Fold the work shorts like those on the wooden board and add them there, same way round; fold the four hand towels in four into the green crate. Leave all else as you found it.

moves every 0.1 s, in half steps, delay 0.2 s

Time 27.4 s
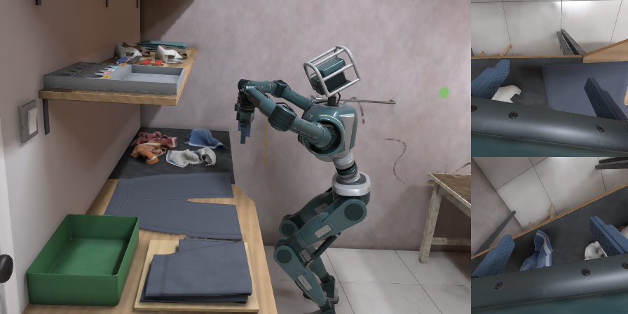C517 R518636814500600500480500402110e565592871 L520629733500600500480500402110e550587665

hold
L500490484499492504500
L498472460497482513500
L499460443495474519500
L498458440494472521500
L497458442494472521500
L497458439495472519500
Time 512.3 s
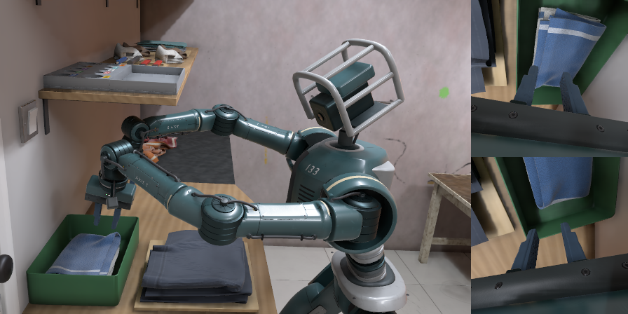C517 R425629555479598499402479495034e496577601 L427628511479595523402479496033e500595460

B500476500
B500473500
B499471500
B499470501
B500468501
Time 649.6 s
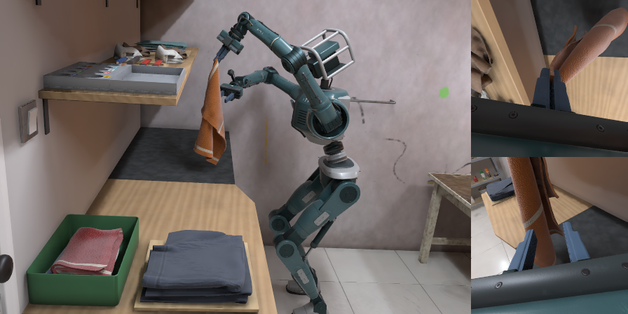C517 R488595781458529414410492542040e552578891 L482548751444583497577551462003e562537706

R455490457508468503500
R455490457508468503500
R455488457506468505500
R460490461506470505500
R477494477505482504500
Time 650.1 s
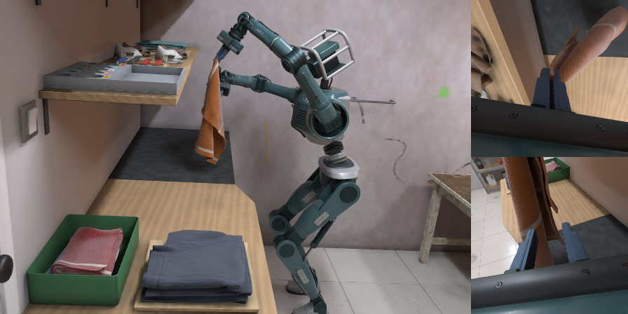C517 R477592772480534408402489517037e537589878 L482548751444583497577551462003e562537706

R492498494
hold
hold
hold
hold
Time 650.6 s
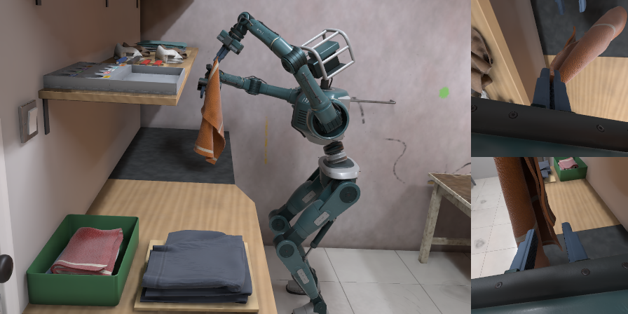C517 R472590767493536407401486502037e531590866 L482548751444583497577551462003e562537706

hold
hold
hold
hold
hold
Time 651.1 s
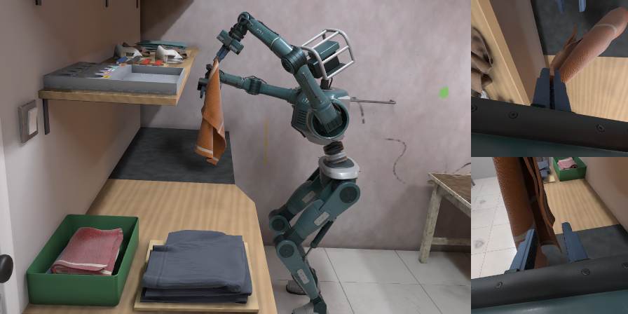C517 R472591767493536407401486502037e531590866 L482548751444583497577551462003e562537706

R501506483500500500497
R503512464500500500494
R505516455
R503516457
R500514464
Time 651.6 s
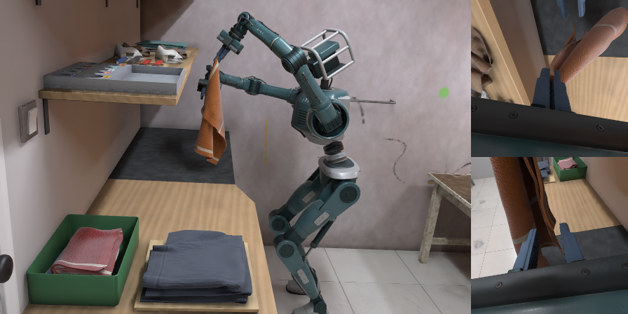C517 R472592764493536407401486502031e530590864 L482548751444583497577551462003e562537706

R499512469500500500496
R498510470
R498510473
R498506483
R499502494
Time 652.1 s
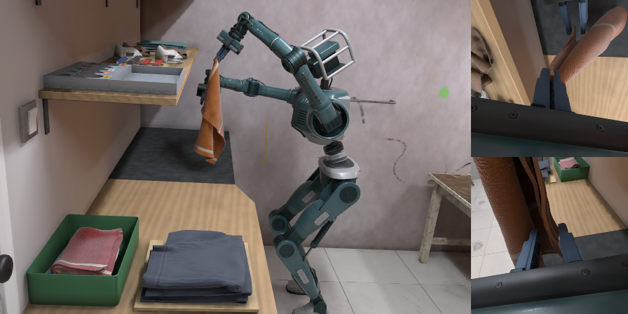C517 R472596754493536407401486502027e528591857 L482548751444583497577551462003e562537706

hold
R502500501500500500488
R500500500
hold
hold
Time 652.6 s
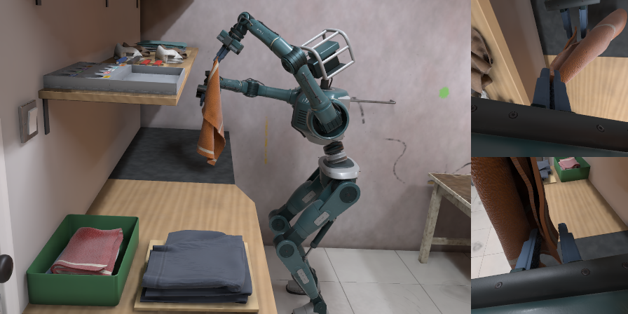C517 R472596751493536407401486502027e527592856 L482548751444583497577551462003e562537706

hold
hold
hold
hold
hold
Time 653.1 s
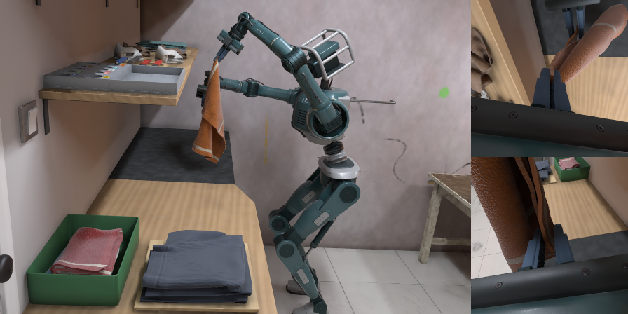C517 R472596751493536407401486502015e527592855 L482548751444583497577551462003e562537706

hold
hold
hold
hold
hold
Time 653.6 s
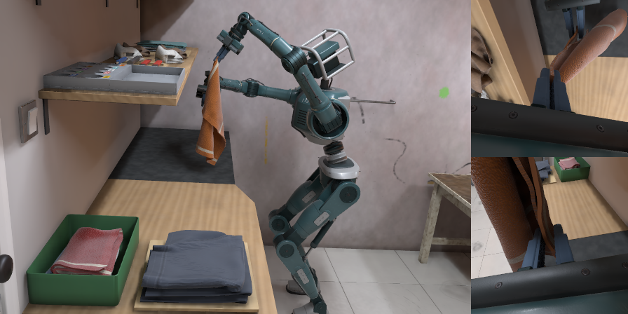C517 R472596751493536407401486502015e527592855 L482548751444583497577551462003e562537706

R500500500500500500493
R500500500500500500493
R500500500500500500495
hold
hold
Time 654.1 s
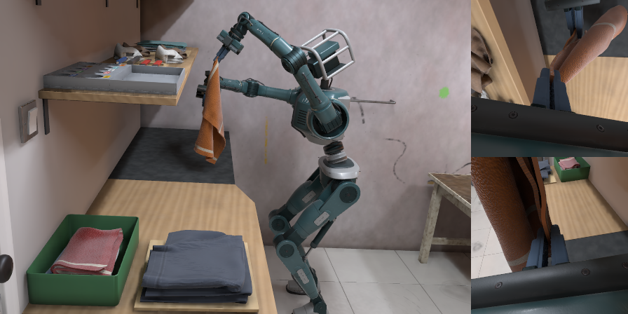C517 R472596751493536407401486502005e527592855 L482548751444583497577551462003e562537706

hold
hold
hold
hold
hold
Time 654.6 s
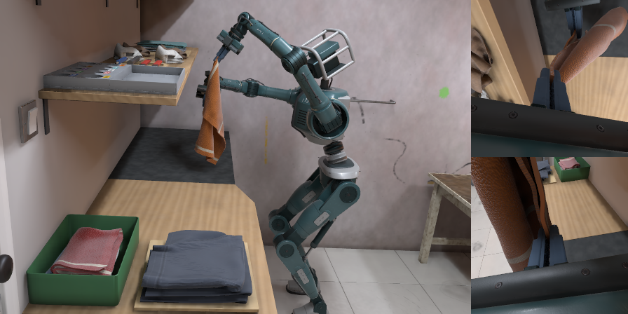C517 R472596751493536407401486502004e527592855 L482548751444583497577551462003e562537706

hold
hold
hold
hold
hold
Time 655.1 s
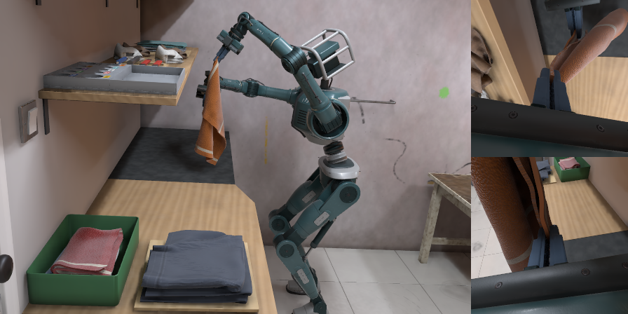C517 R472596751493536407401486502004e527592855 L482548751444583497577551462003e562537706

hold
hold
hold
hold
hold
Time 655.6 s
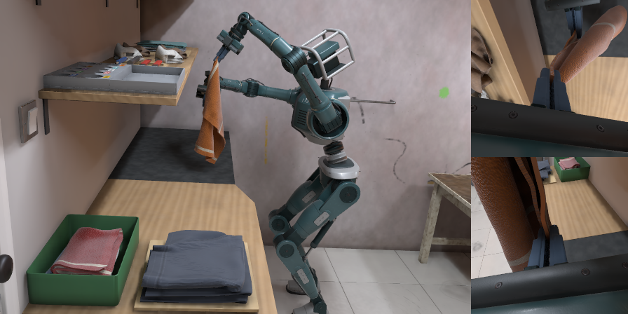C517 R472596751493536407401486502004e527592855 L482548751444583497577551462003e562537706

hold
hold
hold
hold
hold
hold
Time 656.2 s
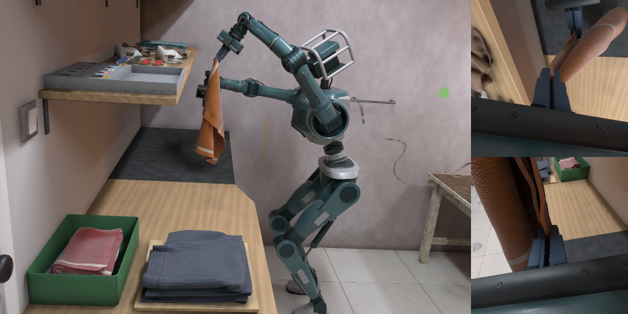C517 R472596751493536407401486502004e527592855 L482548751444583497577551462003e562537706

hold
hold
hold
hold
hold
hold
